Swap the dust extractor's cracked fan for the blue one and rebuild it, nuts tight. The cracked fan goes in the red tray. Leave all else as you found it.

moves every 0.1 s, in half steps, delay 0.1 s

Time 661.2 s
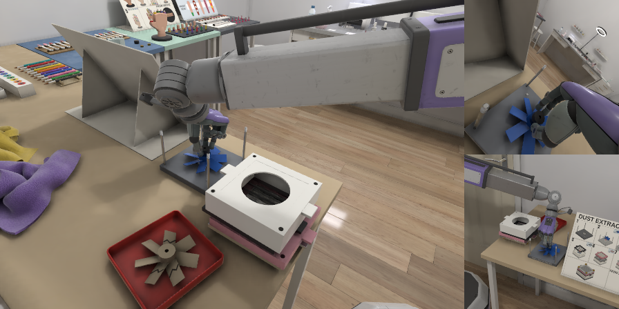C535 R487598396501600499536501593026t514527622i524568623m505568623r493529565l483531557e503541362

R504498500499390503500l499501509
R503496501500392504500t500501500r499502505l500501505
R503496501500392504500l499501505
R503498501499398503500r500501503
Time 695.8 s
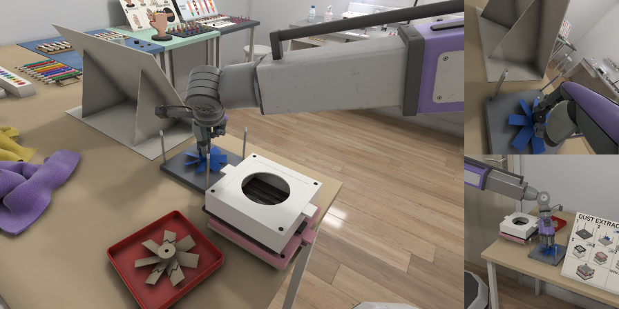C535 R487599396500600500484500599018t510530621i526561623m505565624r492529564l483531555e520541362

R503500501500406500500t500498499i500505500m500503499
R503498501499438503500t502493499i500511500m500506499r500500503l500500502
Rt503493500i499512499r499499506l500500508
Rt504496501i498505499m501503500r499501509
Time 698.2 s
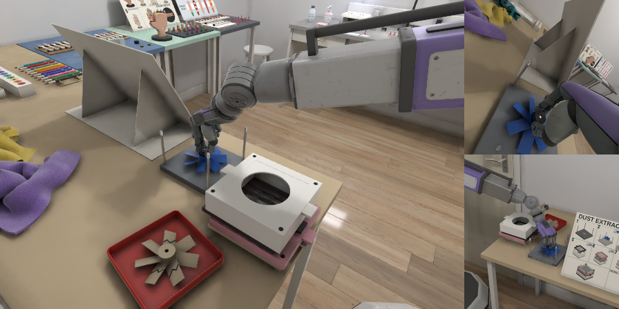C535 R487599396500600500444500583017t515530621i523562623m507563623r491529571l484531561e528541366

R503498501500538500500t504523491i498488497r500500496
R504498500500538500500t506519493i498491498m499487495r500500496l500501499
R505498501500540500500t508522491i498490497m500485493r500500496
R505498501499538498500t509525490i498489497m499483493r500500496
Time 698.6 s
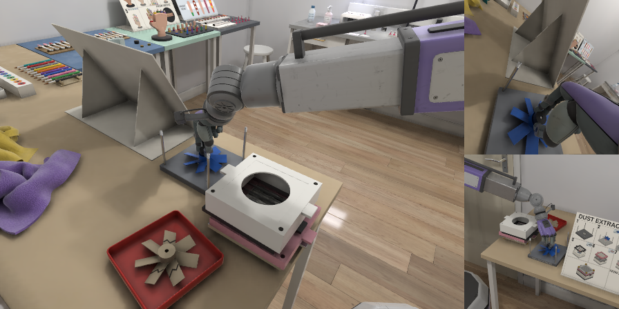C535 R486599396499600500469500595016t510531621i524560622m506564623r491529567l483531557e522542362

R507498500499524498500t510526489m498482492
R507498500
Rt511525489i497489497
hold
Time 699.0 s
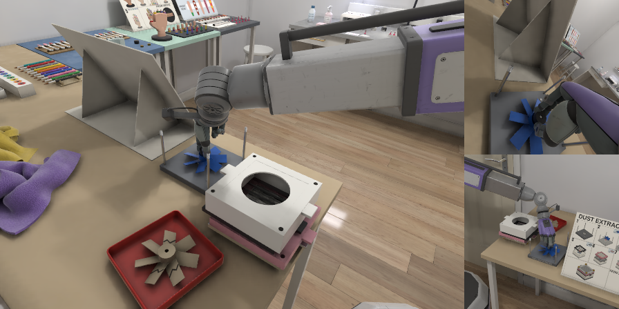C535 R486599396500600500485500599015t510532621i524559622m505564623r492529565l483531556e517542361

R505498501500504500500
R505498501500512500500t512525489
R505498501499522498500
R505498501499528498500
R507498500500528500500t514526488i497488496
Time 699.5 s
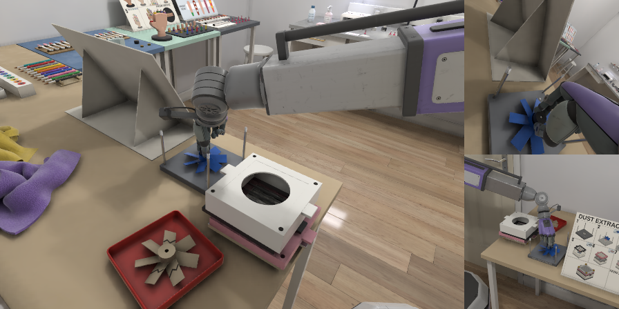C535 R486599396500600500493500600014t510532621i524559622m505564623r492529565l483531556e515542361

R507498500500520500500
hold
hold
R507498500499518498500t516526488
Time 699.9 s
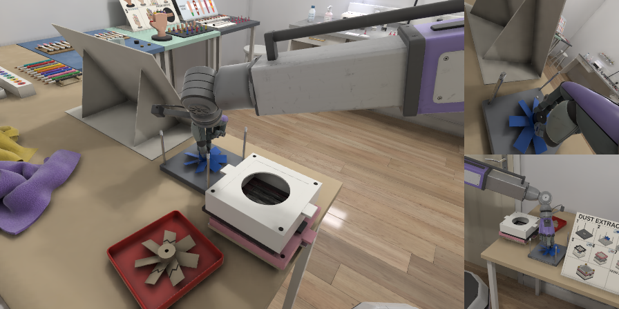C535 R486599396499600500506500600014t510532621i525558622m505564623r492529565l483531556e512542360

R507498500499530498500
R508498502500524500500
Rt517526488m500481491
Rt504524490i496486495m500476490
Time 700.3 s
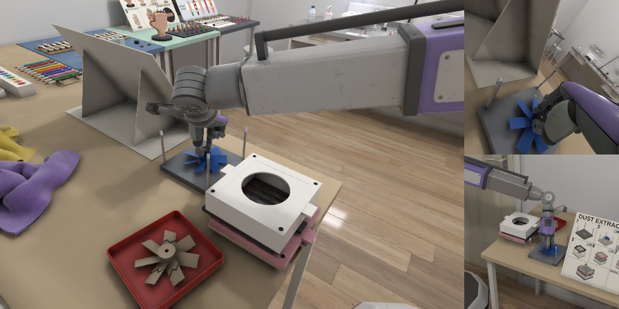C535 R486599396499600500518500598011t520535620i525557622m505565623r492529565l483531556e508542360

Rt493518492i497489496m500481492
Rt492514494m500482493r500500498
R511496495499502498500t492509496i498494498m499486494r500500501l500500502
Rt490494502i500505501m501497498r500500503l500500505
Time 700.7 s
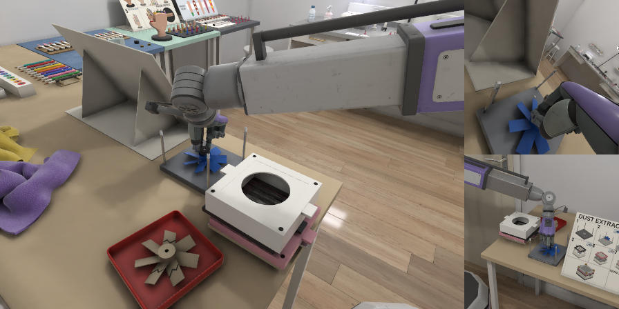C535 R486599397499600501520500598000t527546617i524555621m505563623r492529565l483531556e508542361

Rt490479505i500516502m500508499r500502510l500500509
Rt489475505i500516501m500510499r500501507l500500508
Rt487475503i499516500m500509499
Rt491486501i500507500m500505500r500501503
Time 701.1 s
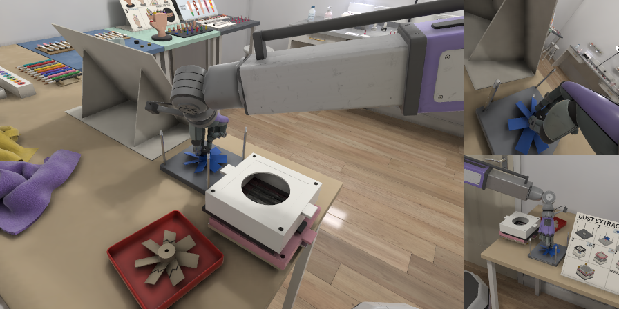C535 R487599396500600500520500598024t521530621i524568623m506570623r492530573l483531564e508542360

Rt497497500i500502500m500501500r500501503l500501502
Rt501502500l500501502
Rt502504500r499501503l500501505
R503496501
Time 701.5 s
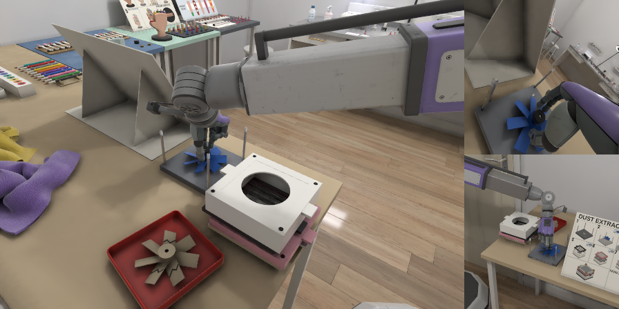C535 R487599396500600500520500598041t514519622i524575623m506575623r492531576l483532566e508542360

R503494501
R501494502
R501486502
R503476501
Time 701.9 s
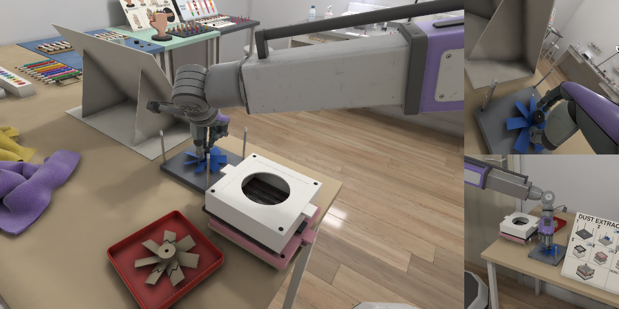C535 R487598396500600500520500598038t515521622i524574623m506575623r491532579l482532570e508542360

R503456501
R503434501
R503422501
R503422501
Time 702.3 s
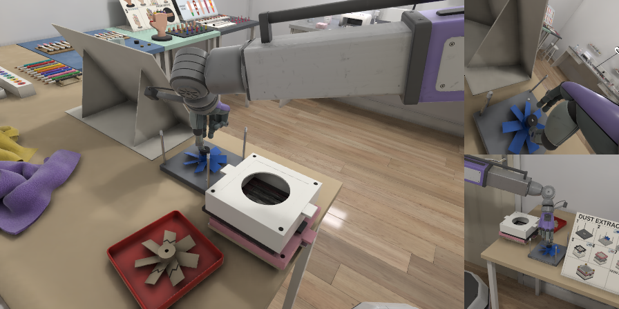C535 R487587396500600500520500598038t515521622i524574623m506575623r491532579l482532570e509530360

R502436499
R502454499
R501476502
R501490502
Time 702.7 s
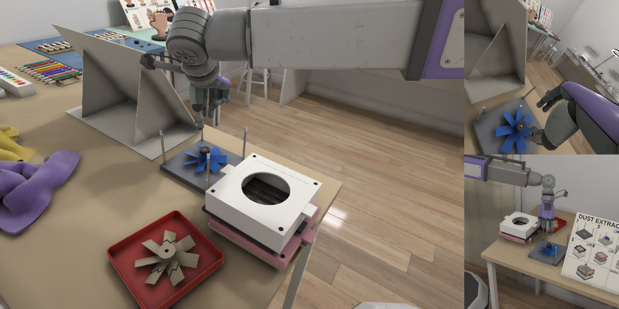C535 R487576396500600500520500598038t515521622i524574623m506575623r491532579l482532570e509523360

R503498501
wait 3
Rt500499500i500501500
Rt500490502i500513499m500506500r500501502
Rt499470501i500533493m500523498r498513520l498505511
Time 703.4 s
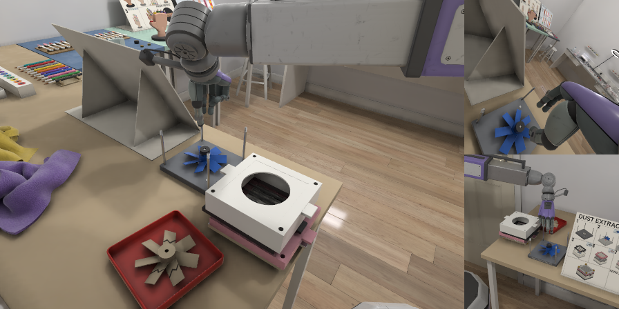C535 R487575396500600500520500598038t515521622i524574623m506575623r491532579l482532570e509522360

Rt500454492i498543485m499539492r494549536l493526529
Rt499454483i497541479m498548482r495579526l487565526
Rt499469483m498534484r497584502l487581500
Rt500486488i499513489r501552490l493563484
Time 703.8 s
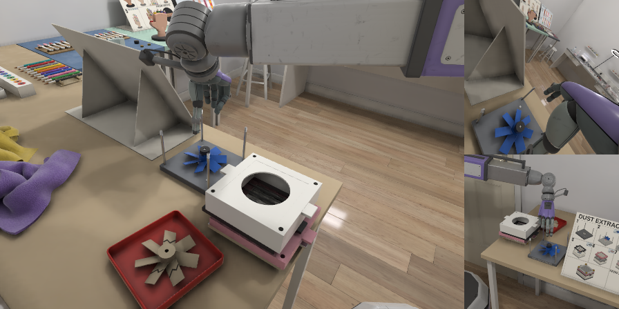C535 R487575396500600500520500598093t515477618i522617610m506612616r486574614l475557599e509522360

Rt501495494m499507494r503520491l497533477
Rr502510493l501511488
R503494501t500501500i500496504m500497503r501500501l503498503
R506486499t500505503i500492507m500492507r500495505l504492509
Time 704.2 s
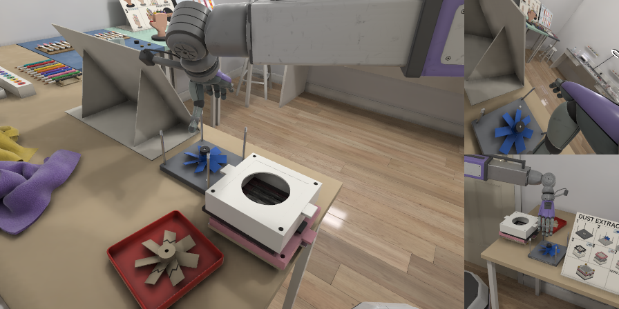C535 R487575396500600500520500598093t515463605i521630599m504631604r488627604l468622580e509522360

R514480492500504500500t500509506i500490509m500489510r500489509l503490511
R532476476501508502500t500509508i500489508m500488509r500489509l501491509
R553478460504512502500t500512508i500489508m500489508r500489508l500491508
R578486440505518501500t500511506i500489508m500489507r500489507l500490507
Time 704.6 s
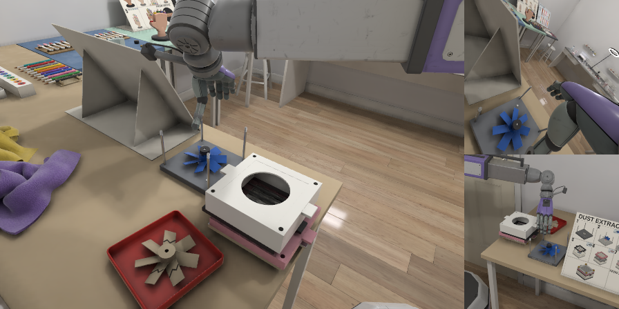C535 R490572394500600500523500597093t515470611i521620608m504621613r488619611l472612591e511519358

R592496428505524501500t500511505i500489507m500489507r500489506l500491506
R598500423505526501500t500507504i500489506m500489505r500489504l501491505
R598502423504524500500t500505502i500490505m500488503r500489502l501493504
R595504425504524500500t500503501i500490504m500489501r500489500
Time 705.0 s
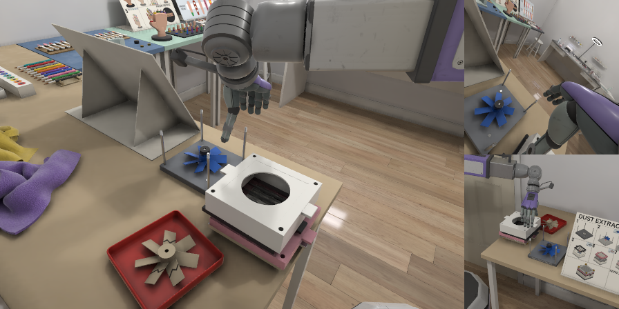C535 R508570380498600505538496592093t515484619i521606617m504607622r488606619l471600599e526519344

R589506431503522501500t500506502i500491503m500490500r500490500l500497502
R569508448502518499500t500508502i500493502m500490500r500490500l500497501
R547512466501512497500t500510501i500492502m500489500r500489500l500496502
R523514484t500510500i500491501m500489500r500490500l500494503
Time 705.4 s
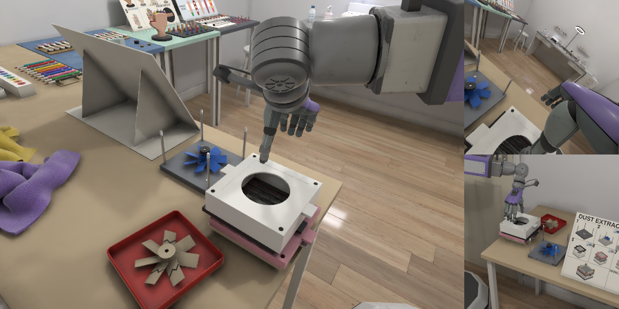C535 R526572365499600509553493585086t515492622i521594622m504592623r488591620l472594602e541521331

R509512495t500510500i500490501m500495500r500496500
Rt500510500i500495500m500495500r500497500l500493502
Rt500510500i500495500l500496501
Rt500511500l500497501
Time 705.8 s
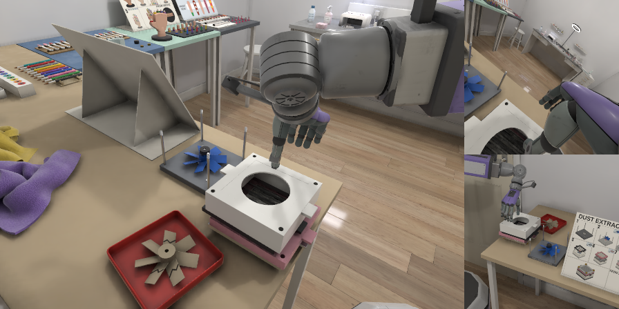C535 R528574363500600509554493584064t515505622i521584623m504583623r488583620l472587605e541522330

Rt500504500i500495500m500498500l500497501
Rt500499500i500499500m500499500l501500500
Rt499500500l500502499
Rt500503500i500500501l500499500
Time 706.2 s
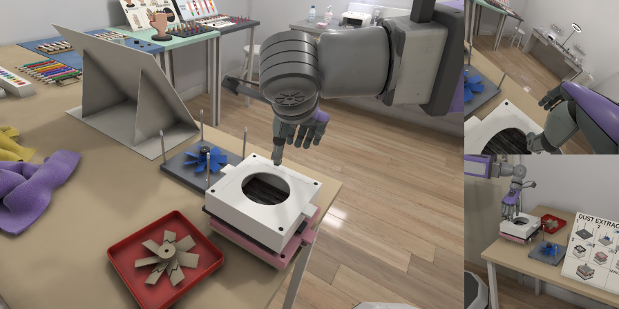C535 R528574363500600509554493584055t515511622i521580623m504581623r488582620l472584606e541522331

Rt501513499i500494500m500497499
Rt500501500i500501500m500501500l500503499
Rt500499500m500501500l500502500
Rt499496501i500504500r500499500l500499501
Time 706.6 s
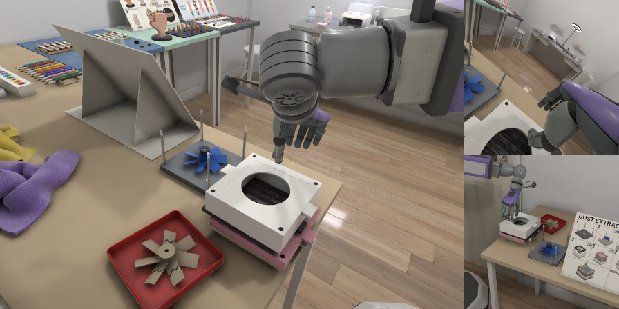C535 R528574363500600509554493584048t515516622i521579623m504580623r488582620l472586605e541522331

Rt500499500l500497501
Rl500497501
R502500503
hold
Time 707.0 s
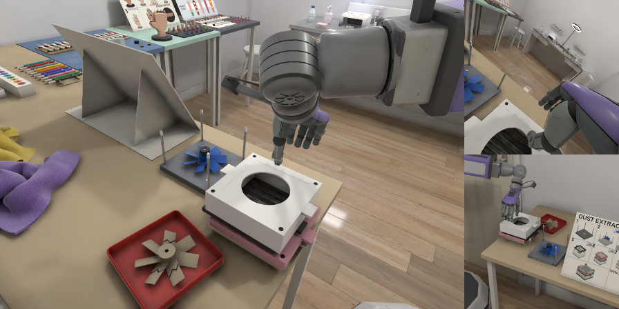C535 R528574363500600509554493584052t515514622i521581623m504581623r488582620l472584606e541522331

R501498502
hold
hold
R501508502
R502520503501502502500
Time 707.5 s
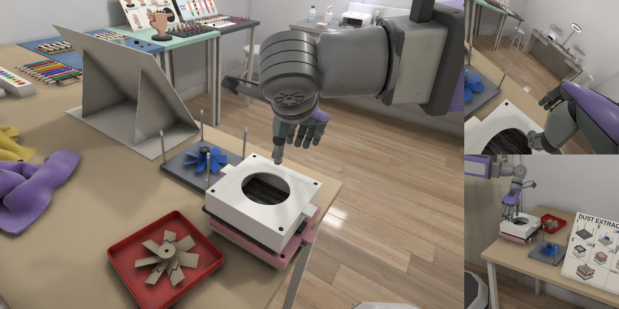C535 R528574364500600509554493584052t515514622i521581623m504581623r488582620l472583606e541522331

R502536503
R503552505500502500500
R502552503
R502542503500502500500
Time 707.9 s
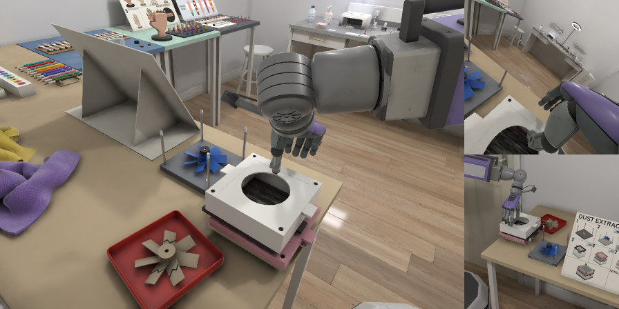C535 R528582364500600509555493583052t515514622i521581623m504581623r488582620l472583606e541528331

R503528501
R501516502
R501508502
R503502501
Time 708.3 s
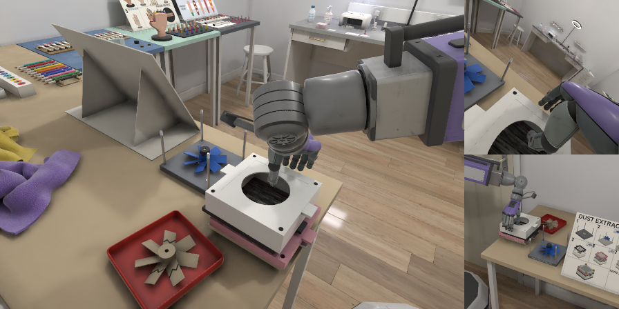C535 R528589364500600509555492583052t515514622i521581623m504581623r488582620l472583606e540534331

hold
hold
Ri500503500l500499500
Rt500503500i500499500m500496500r500496500l500496501
Rt500504500m500495500r500495500
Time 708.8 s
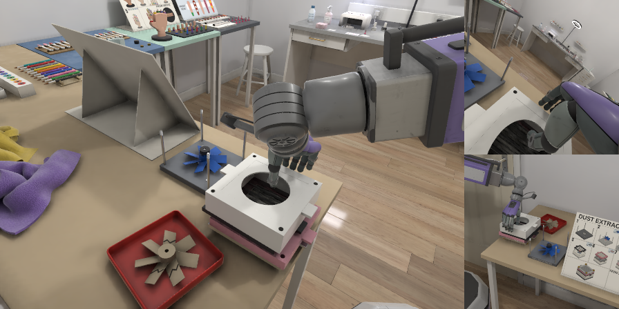C535 R528589364500600509555493583053t515514622i521583623m504581623r488582620l472582606e540534331

Ri500498500r500495500l500498500
Ri500499500m500495500r500495500l501496501
Ri500499500m500495500r500495500
Rt500501500m500495500r500495500l500496501
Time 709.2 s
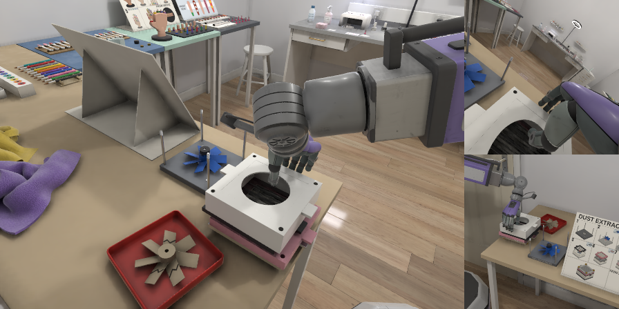C535 R528589364500600509555493583044t515518622i521581623m504574623r488574620l473577607e540534331

Rt500502500i500499500m500495500r500495500l500495501
Rt500504500i500499500m500495500r500495500l500495500
Rm500495500r500495500l500496500
Rt500504500m500501500r500495500l500496500
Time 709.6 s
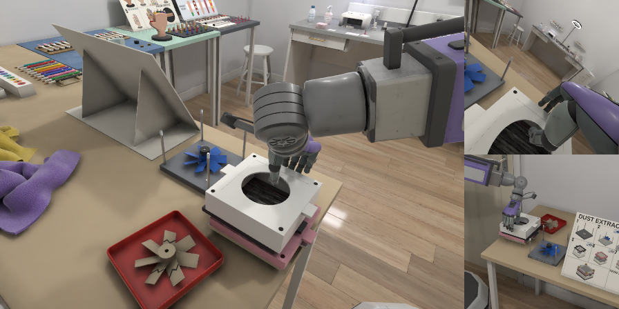C535 R528589364500600509555493583038t515521622i521580623m504569623r488568620l473571608e540534331

Rt500504500i500504500m500501500r500495500l500494500
Rt499504500r500494500l500494500
Rt499504500r499500500l500495500
Rt500502500i500502500m500499500r500507499l500507500
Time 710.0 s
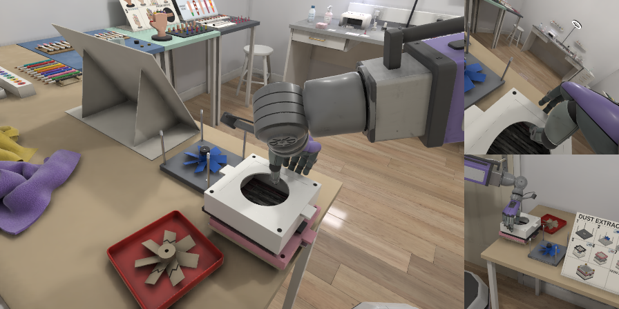C535 R528589364500600509555493583037t515524622i521583623m504570623r488564620l472566608e540534331

Rt501517495i500493500m500495499l500509500
Rt503529488i499485499m500491497
Rt504533484i499481498m500490496r500501500
Rt503526488m501486495r500496499
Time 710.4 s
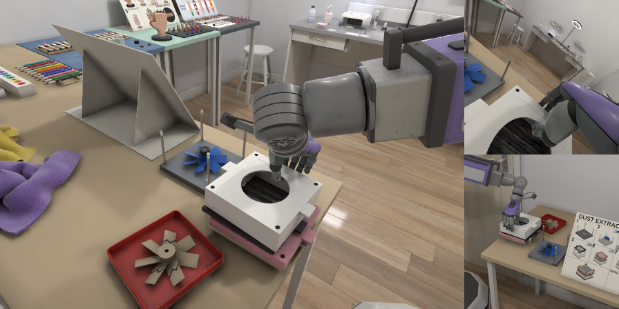C535 R528589364500600509555492583023t517534619i521574623m504571623r488571619l472574608e540534331

R501498502503500498500t501523490i500484497m501478493l500497500
R501500502510500494500t500518493i500484497r500496499l500495500
R501500502514500492500t500519492i500484497m501479493r500498500l500495500
R503500501515500491500t500521491r500498500
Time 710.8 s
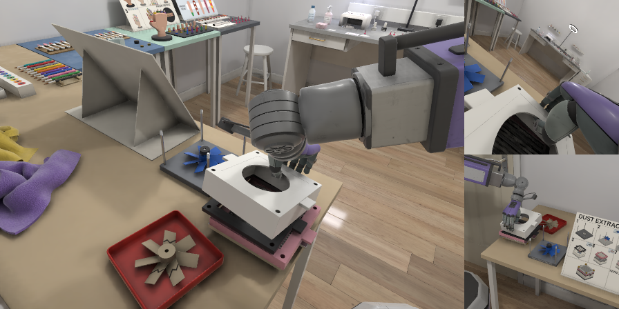C535 R528590365503599514555486582015t517539618i520571623m504567623r488568618l472570608e539536330

R503502501515500491500t500522490i500487497
R502502503514500489500
R502500503514500492500
R501500502512500493500
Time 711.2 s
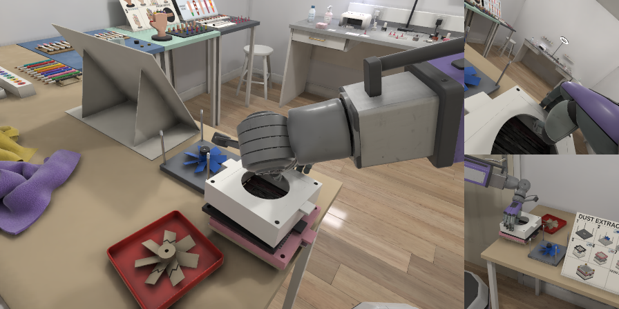C535 R529590365511596525553473580015t517538619i521570622m505566623r488567619l472568608e536541327

R503500501507500496500
hold
hold
hold
Rt499522490m500481491r500498500
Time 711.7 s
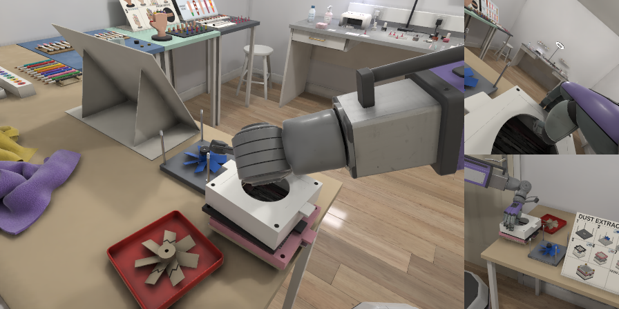C535 R529590365514594530553468579015t517538619i521569622m504566623r488567619l472568608e534543325

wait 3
R501496502496500498500t499521491r500497499
R503492501493498497500
R503488501492498498500
R503484501
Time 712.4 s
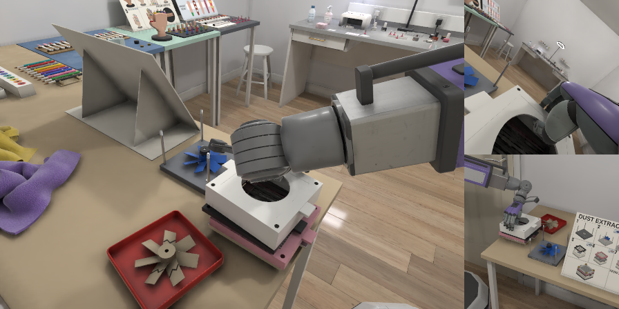C535 R529590365515595527552469580015t516537619i520569622m503566623r487566619l472568608e534542326

R501482502497500499500
R500482500
R500486500
R503492501
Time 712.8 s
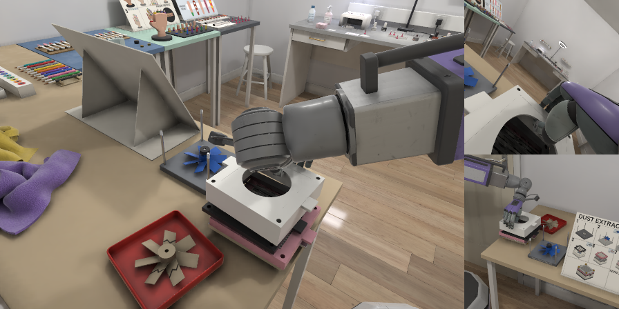C535 R529587365516595525551470581015t516537619i520569622m503566623r487566618l472568608e534539326

Rt498522491i500489498m501481491r501498500
hold
hold
hold
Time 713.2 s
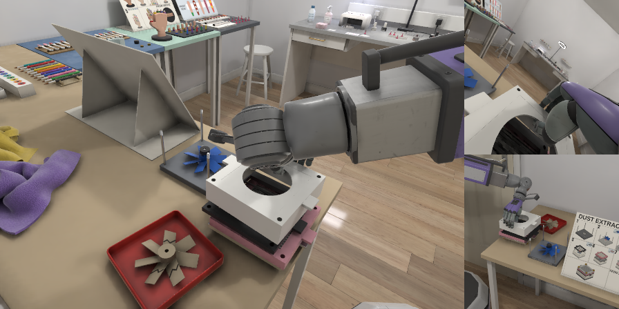C535 R529586365516595525551470581016t516537620i520569622m502566623r488566619l472568608e534539326

R501496502498500501500
hold
R503498501m503480491r500497499
hold
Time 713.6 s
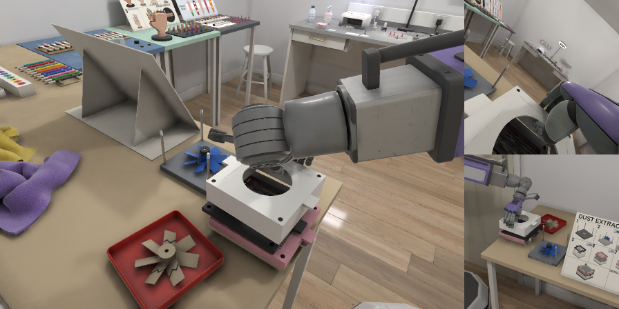C535 R529586365516595525551470581016t515536620i520569622m502565623r488566619l472568608e534538326

hold
R501488502
R501476502
R495458503499500503500
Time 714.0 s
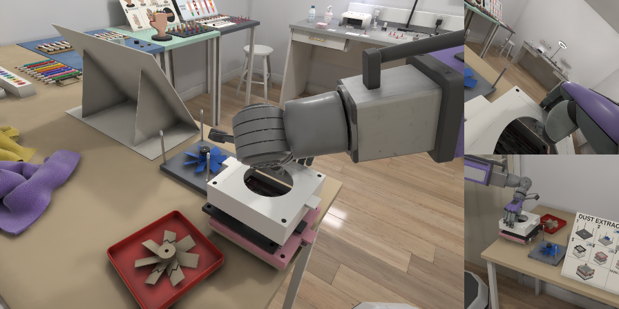C535 R529585365516595525551470581016t515536620i521568622m505565623r488566619l472568608e534538326

R487444506
R471440511
R458444516
R441458522
